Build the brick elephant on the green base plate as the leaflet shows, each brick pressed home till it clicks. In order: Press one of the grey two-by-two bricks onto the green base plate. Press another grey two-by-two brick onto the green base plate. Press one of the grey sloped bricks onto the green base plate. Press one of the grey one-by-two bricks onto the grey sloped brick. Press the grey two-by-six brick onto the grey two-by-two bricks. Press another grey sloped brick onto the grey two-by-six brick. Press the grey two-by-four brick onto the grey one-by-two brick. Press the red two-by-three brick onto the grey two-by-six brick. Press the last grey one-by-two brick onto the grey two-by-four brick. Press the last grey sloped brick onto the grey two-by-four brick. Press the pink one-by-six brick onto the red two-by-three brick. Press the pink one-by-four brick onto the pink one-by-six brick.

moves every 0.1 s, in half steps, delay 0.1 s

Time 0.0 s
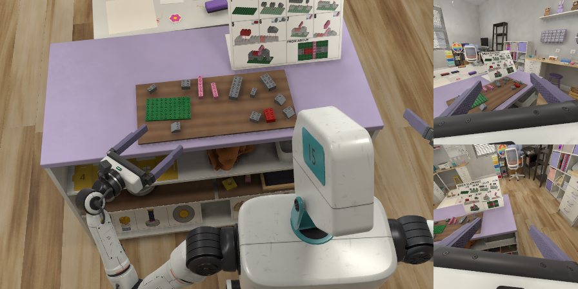C558 R636759429490551585595529493128e686782351 L459780431564509577577484438128e441827332

hold
B501500503
B503500511
B505500522
R499500502 B508500533
L498500499 B511500543
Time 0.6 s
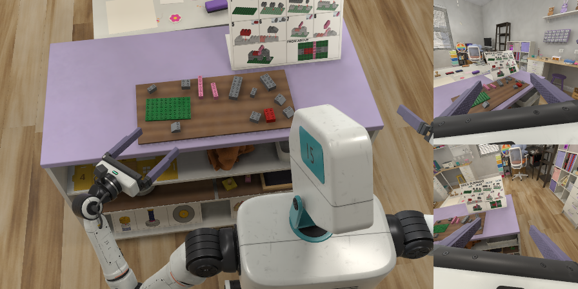C558 R632759434486551585596529498128e685782357 L455780428560509580580484442128e441827330

B513501551
R499500502 B515501559
R497500500 B516501566
L498500499 B517501571
B518501574
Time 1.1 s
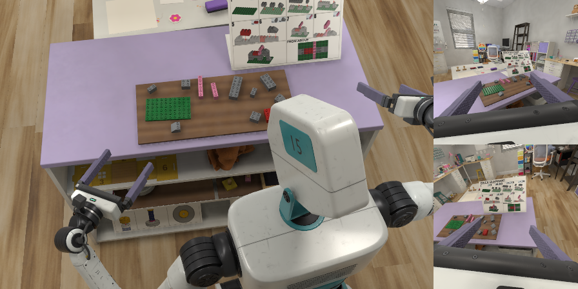C558 R606759458468551580594529519128e677782392 L435780412541509591591484461128e443827314

B519501576
R499500502 B519502577
B519502576
B518501573
B517501568
